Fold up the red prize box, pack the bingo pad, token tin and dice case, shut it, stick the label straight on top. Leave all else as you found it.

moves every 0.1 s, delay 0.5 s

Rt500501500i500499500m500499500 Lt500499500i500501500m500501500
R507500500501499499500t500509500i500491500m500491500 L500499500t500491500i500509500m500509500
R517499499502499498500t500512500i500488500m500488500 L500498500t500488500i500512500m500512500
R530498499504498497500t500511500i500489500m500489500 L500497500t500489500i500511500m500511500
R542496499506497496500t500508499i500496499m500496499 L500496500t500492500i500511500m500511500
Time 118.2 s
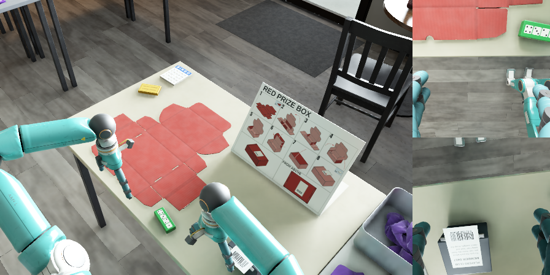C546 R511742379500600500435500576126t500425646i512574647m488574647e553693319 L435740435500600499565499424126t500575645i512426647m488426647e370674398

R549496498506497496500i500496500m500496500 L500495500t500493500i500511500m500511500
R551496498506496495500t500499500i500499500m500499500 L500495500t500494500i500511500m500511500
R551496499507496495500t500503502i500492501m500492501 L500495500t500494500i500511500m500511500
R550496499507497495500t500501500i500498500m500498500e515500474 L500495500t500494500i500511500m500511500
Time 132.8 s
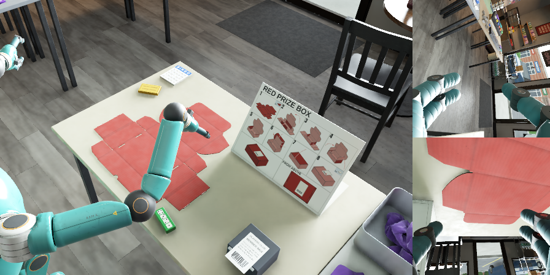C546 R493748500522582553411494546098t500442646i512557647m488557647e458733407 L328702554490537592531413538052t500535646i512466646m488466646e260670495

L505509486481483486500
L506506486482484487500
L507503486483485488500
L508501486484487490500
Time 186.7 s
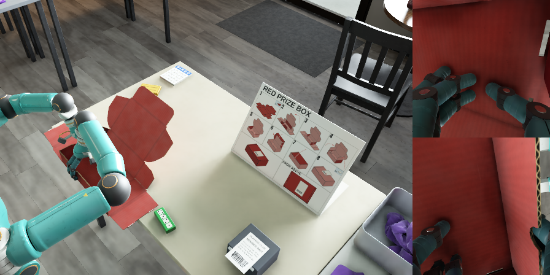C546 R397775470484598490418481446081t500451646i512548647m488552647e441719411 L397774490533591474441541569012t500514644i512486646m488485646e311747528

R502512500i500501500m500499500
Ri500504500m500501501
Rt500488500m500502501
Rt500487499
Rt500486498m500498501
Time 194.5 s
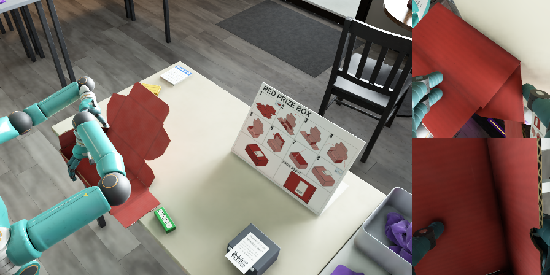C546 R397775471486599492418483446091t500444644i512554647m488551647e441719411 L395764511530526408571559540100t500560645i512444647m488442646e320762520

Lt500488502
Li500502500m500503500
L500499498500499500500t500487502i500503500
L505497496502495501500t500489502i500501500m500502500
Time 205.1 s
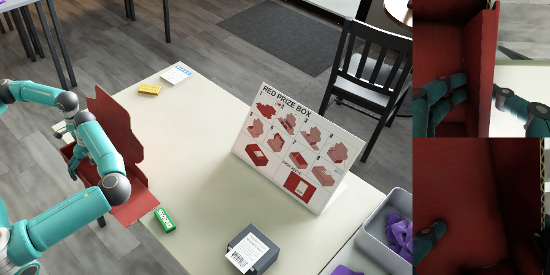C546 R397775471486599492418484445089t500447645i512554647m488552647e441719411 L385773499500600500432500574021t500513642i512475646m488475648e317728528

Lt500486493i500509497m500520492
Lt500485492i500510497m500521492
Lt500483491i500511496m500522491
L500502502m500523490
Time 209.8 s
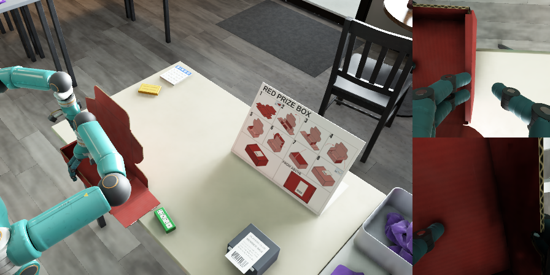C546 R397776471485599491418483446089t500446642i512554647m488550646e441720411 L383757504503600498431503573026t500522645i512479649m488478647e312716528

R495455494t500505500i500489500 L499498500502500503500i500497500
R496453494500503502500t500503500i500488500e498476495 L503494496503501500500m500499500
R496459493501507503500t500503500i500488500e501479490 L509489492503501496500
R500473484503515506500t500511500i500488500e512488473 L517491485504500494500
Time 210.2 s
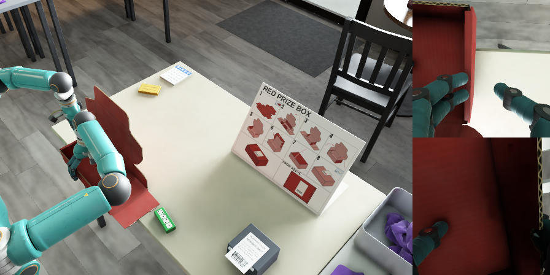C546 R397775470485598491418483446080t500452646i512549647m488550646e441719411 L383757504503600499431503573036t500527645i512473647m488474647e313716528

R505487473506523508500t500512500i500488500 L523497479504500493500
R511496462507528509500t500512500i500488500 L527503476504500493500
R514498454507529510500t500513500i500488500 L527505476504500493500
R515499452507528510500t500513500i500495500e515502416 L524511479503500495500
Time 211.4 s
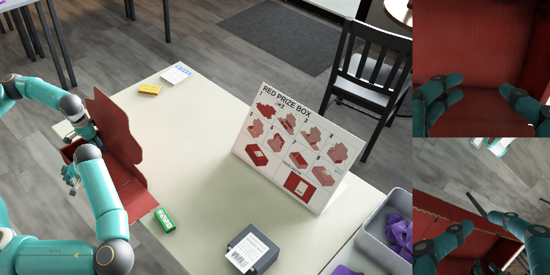C546 R403751439464589528409460509034t500482646i512516647m488550646e452710355 L402761488514598510432503573046t500532645i512469647m488469647e331717521

R504534494504513517500m500488500 L501512500
R502534499504507512500m500488500 L501510500
R501530501503503506500m500488500 L501508500
R500519501502500502500t500502499i500499500m500494500 L500508500
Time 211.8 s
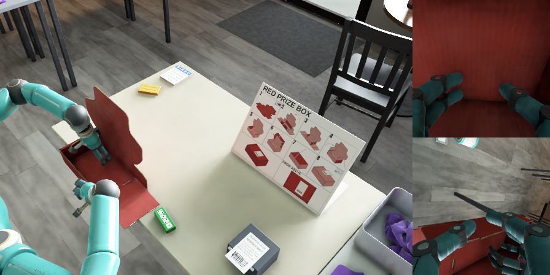C546 R409758428450573547436432537024t500485646i512514647m488538647e443710328 L405772486514599509432503573046t500532645i512469647m488469647e334722520

R500507501t500511495i500492497m500494498
R501501501500500500500t500499500i500501500m500495500
Rt500497501i500502500 Li500498502
Rm500497501 Li500497502
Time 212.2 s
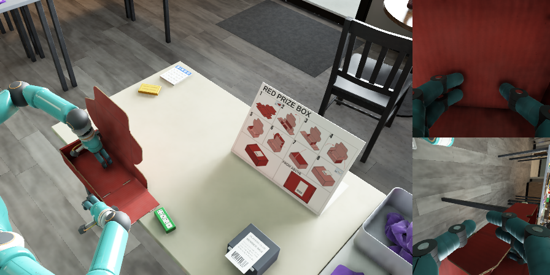C546 R411770426444559558459419543018t500485646i512514647m488526647e439711322 L406775486515598509432503573046t500532645i512470646m488469647e334724520

L499509501t500500501
L499510501
L500511501i500496502
hold
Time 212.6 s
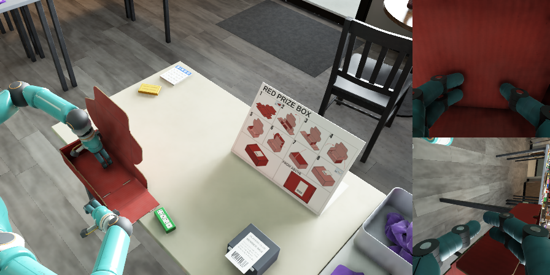C546 R411774426443557560461418541008t500489644i512512646m488517646e440712323 L406775486515598509432504573046t500532645i512470646m488469647e334725520

hold
R508495502499500499500
R516490505498501498500 L499512501i500495503
R524489513497501497500
R529491521497501498500
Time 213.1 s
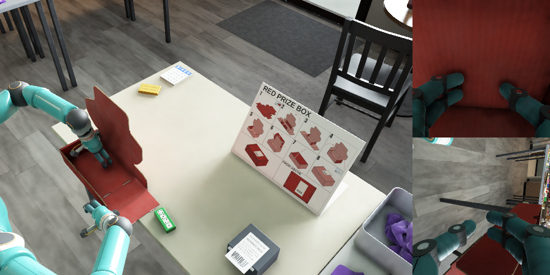C546 R411774426443557559461418541013t500485645i512514646m488515647e440712323 L406775486515598509432504573046t500532645i512470646m488469647e334725520

R527495530498501499500 L500513501i500494502
R521498536499500499500
R508500540500498500500e519513536
R495500541500495500500m500501500e517510539 Li500493502
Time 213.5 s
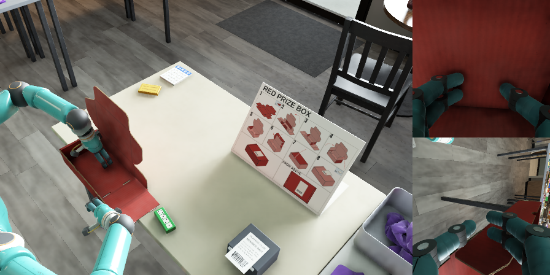C546 R414772427444558559460419543013t500485645i512514646m488515647e440712323 L406775486515598509432504573046t500532645i512470646m488469647e334725520

R481500536500491500500
R472501529500488500500 Li500492503
R471500519500488500500
R474501510500490500500i500502501 L500512501
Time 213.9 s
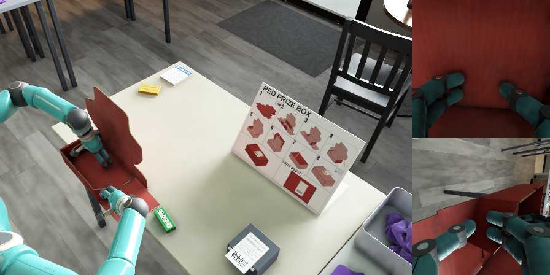C546 R424770438446562557458421545012t500485645i512515646m488514647e447717333 L406775486515598509432504573046t500532646i512470646m488469647e334725520

R481501503500494500500 Li500492503
R489501500500497500500 Li500491503
R501501500500500500500i500502501
R513501500500504500500
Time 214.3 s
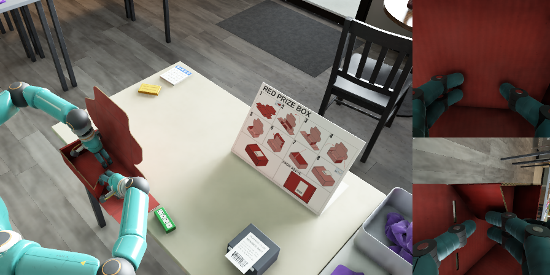C546 R417770453439561550453421539012t500485645i512513646m488515647e453722350 L406775486515598509432504573046t500532646i512470646m488469647e334725520

R527501492500510500500 Li500490503
R538500482500514500500i500501501e492490466
R543497475500514500500e489487463
R545495474500511500500i500499500e488487466
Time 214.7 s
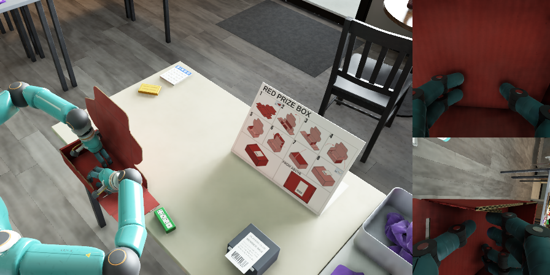C546 R409770455434562544449421534012t500485645i512513646m488515647e454724356 L406775486515598509432504573046t500532646i512470646m488469647e334725520

R548497478500506500500i500499499 Li500489502
R551497486 L500513501
R551498499
R549500512
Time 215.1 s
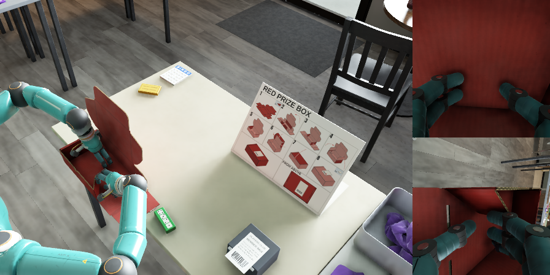C546 R419770451441562552453421540013t500485645i512515647m488515647e453722348 L406775486515598509432504573045t500532646i512470646m488469647e334725520

R546500524500500501500 Li500489503
R540501533e511513544 Lt500501500
R523505541e508508546 Li500488503
R504508545
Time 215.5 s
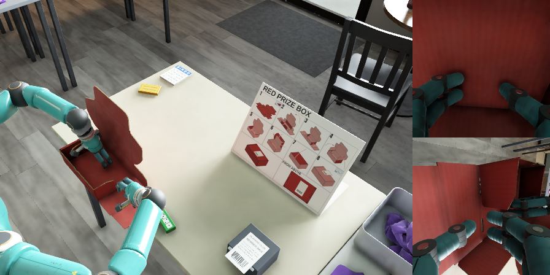C546 R436768443446562558458421545013t500485645i512515647m488515647e450719339 L406775486515598509432504573045t500532646i512470646m488469647e334725520

R490509536
R485508523 L500512500501500501500
R490504511
R496502504500501500500 Lt500501501i500487503
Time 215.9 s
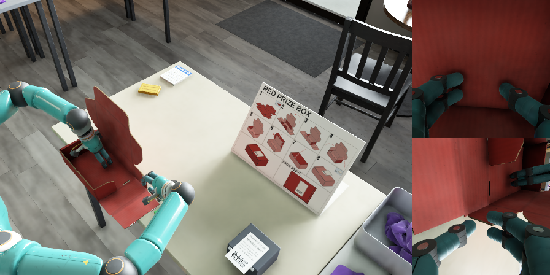C546 R458767451445561558458421544013t500485645i512515647m488515647e454725353 L406775486515598509432504573045t500532645i512470646m488469647e334725520

hold
hold
hold
Li500486503
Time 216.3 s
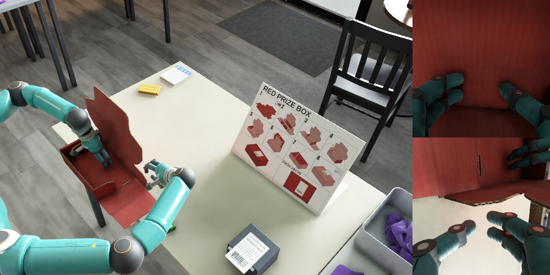C546 R457770465446561557458421545013t500485645i512515647m488515647e455728366 L406775486516598509432504573045t500532645i512470646m488469647e334725520

R502502501 Lt500502501
hold
R502502501
hold
hold
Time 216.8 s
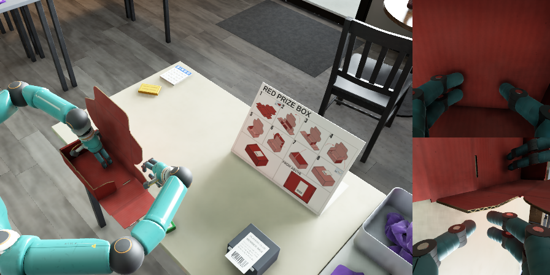C546 R455770467446561558458421545013t500485645i512515647m488515647e455728366 L406775486516598509432504573045t500532645i512470646m488469647e334725520

Li500485503
R500500496
R498500488
R491499480
R481499474 Lt500503501
R472498477e495487467
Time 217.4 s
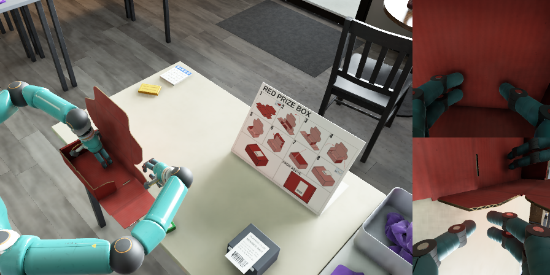C546 R455771467446561558458421545013t500485645i512515647m488515647e455728366 L406775486516598509432504573045t500532646i512470646m488469647e334725520

R465498484 Lt500503500i500484503
R461498497500501500500
R462500509500504500500
R468500522500509500500
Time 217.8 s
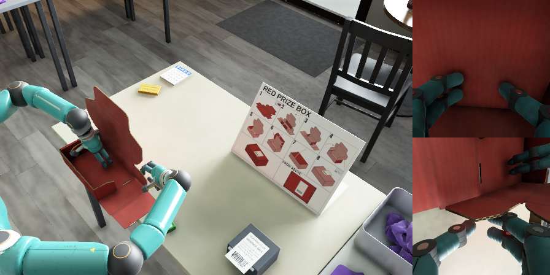C546 R453770462446561558458421545013t500485645i512515647m488515647e455727361 L406775486516598509432504573045t500532646i512470646m488469647e334725520

R475501532500513500500 Lt500503501i500483503
R484501534500513500500e503493521 Le502506499
R493501529500510501500e502492521
R500501521500506501500m500502501e502497516 Li500482503e502503499
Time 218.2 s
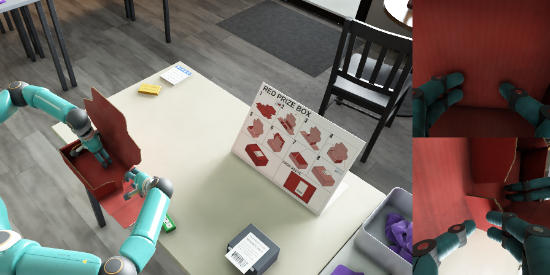C546 R439769455447561559459421545012t500485645i512514646m488515647e453722349 L406775486516598509432504573046t500532645i512470646m488469647e334725520

R503501513500504500500m500502501
R503500502500501500500m500502501 Li500482502
R500501488500497500500 L500513500
R505501474500492500500m500502501
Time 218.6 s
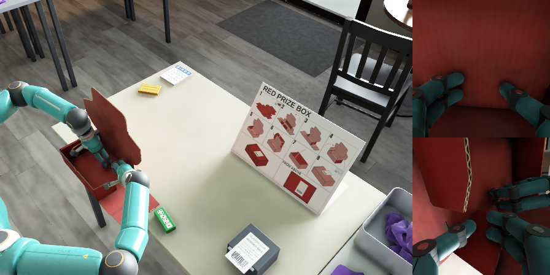C546 R427769466457562566466421552012t500485645i512515646m488513646e454720355 L406775486516598509432505573046t500532645i512470646m488469647e334725520

R515501464499486500500
R522498458500485500500m500501500 Lt500504501i500482502
R522494455500488500500
R519489453500492500500m500499499e489488468 Li500481503
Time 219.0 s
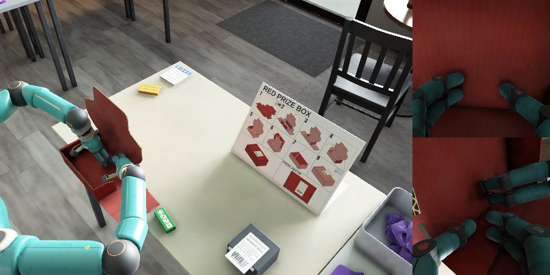C546 R427769472461561569470421554012t500485645i512515646m488514647e454720359 L406775486516598509432504573046t500532645i512470646m488469647e334725520

R513482454
R508480459
R504483469
R502489482
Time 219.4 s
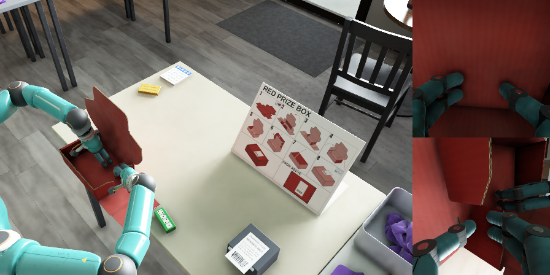C546 R431769460452562562462421549013t500485645i512515646m488516647e453722349 L406775486516598509432504573046t500532645i512470646m488469647e334725520

R501495493 Lt500504501
hold
Li500480502
Lt500505501
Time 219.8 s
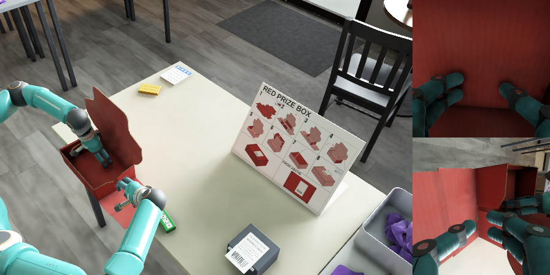C546 R438761438447561558458421545013t500485645i512515646m488515646e447715334 L406775486516598509432504573046t500532645i512469646m488469647e334724520

hold
R502501501
Re501507499
hold
Re501509498 Li500479502
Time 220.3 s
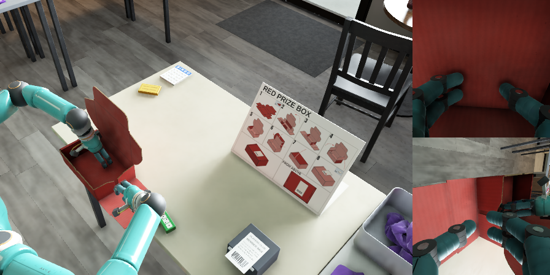C546 R438758433447562558458421545013t500485645i512515646m488515646e445713330 L406775486516598509432504573046t500532645i512469646m488469647e334724520

Re502511500
Re502511500
Re501511498 Li500479503
R501501500e501513498
Re501514498
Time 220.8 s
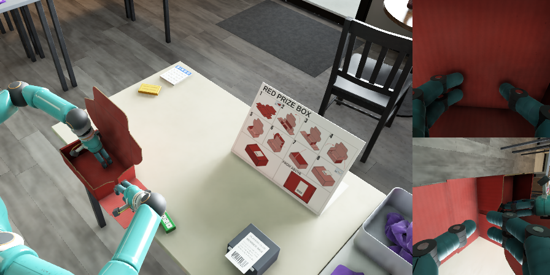C546 R438758433447562558458421545013t500485645i512515646m488515646e445715330 L406775486516598509432504573046t500532645i512469646m488469647e334725520

Re502516500 Lt500506502
Re502518500
Re502521501 Le502506499
R502501501e502524502
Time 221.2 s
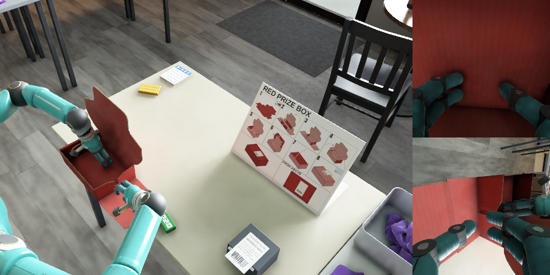C546 R438758433447562558458421545013t500485645i512515646m488515646e446720329 L406775486516598509432504573046t500532645i512469646m488469647e334725520

R502501501500501501500e502526504 L500513500t500506501i500480502
R502502500e501529504
Re501531507
Re500532508 Lt500506500
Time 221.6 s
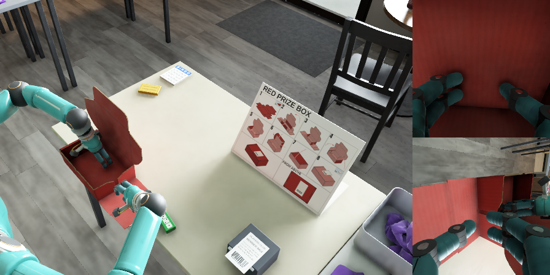C546 R438758433446562558458421545013t500485645i512515646m488515646e446726329 L406775486516598509432504573046t500532646i512468647m488469647e334725520

Re500533512
Re499533514
R504501495500501500500t500491500i500508500m500508500e496526506 Li500481501
R509502485501504501500t500483500i500517500m500517500e491514489 Lt500503500
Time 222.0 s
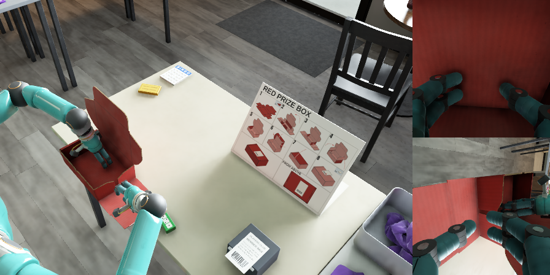C546 R438758433446561558458421545013t500485645i512515646m488515646e447738330 L406775486516598509432504573047t500532646i512468647m488469647e334725520

R514507473502508502500t500476500i500524500m500524500 L500512500t500499500i500497501m500502500
R518512461504511503500t500481500i500520500m500520500e474519462 Lt500494499i500505499m500505499
R521520458507512505500e466532464 L500512500t500489498i500509499m500508498
R520530460509512507500 L500512500t500487497i500511498m500509498
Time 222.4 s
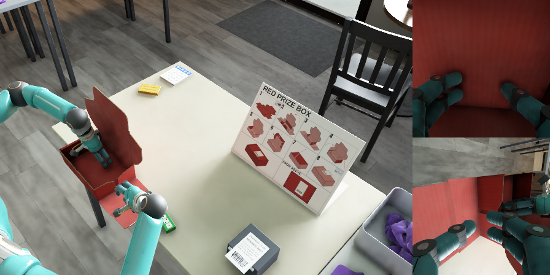C546 R438758433446561558458421545013t500485645i512515646m488515646e447752335 L406775486516598509432505573049t500534646i512468647m488469647e333725520

R516540470511511507500t500498500 Li500510499m500505499
R510549482513509507500 L498512502t500495500i500506501m500500501
R504553494513506506500 Lt500502502i500503502m500496501
R499554502511504506500 L497512503t500505502i500502502m500495501
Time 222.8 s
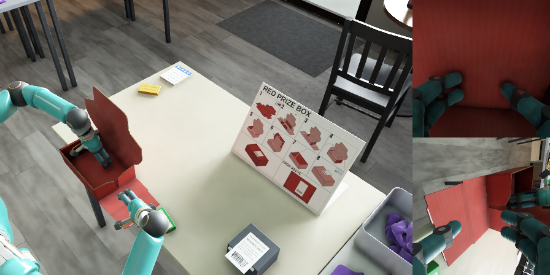C546 R442760425450559564464419546049t500466646i512532647m488533647e440759325 L406775486516598509432504573048t500534645i512468646m488470647e334725520

R492548510508502505500 L498513502t500506502i500501502
R485538519505501503500 Lt500507502i500500502m500496501
R480522525 Lt500507502
R478503527 Lt500508502i500499502
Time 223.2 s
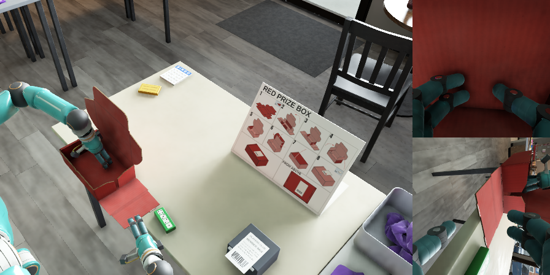C546 R451776409458541581481409536065t500458646i512541647m488541647e422777315 L407776485516598508432505573031t500523643i512471644m488477645e334725520

R483485521498499499500 Lm500498500
R492472512496498498500 Li500498502
R498463507493496496500
R499458506490495495500
